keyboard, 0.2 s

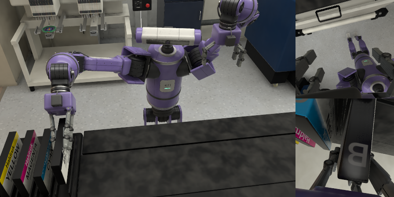R -285 671 569, 11 55 -83, 99 0 13, 26. L 300 611 951, 0 100 0, -99 0 -12, 128. Camera 788, 0 64 76, 100 1 0

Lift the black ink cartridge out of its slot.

R> d17 r26 w3 x7
